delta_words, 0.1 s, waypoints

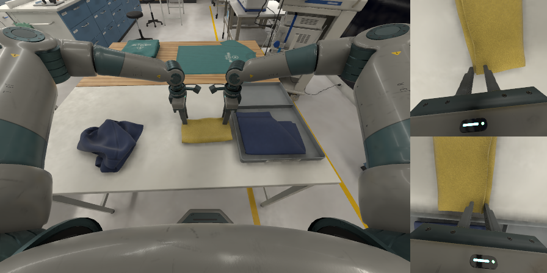R 103 535 488, -5 100 3, -1 -3 100, 30. L -104 535 488, 5 100 2, 0 3 -100, 30. Base. Head 0 54. Camera 1385, 0 82 58, 100 0 0

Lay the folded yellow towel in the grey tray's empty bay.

R up 1 away 19 tipaway 0 L up 1 away 19 tipaway 0 B501501500 E498500
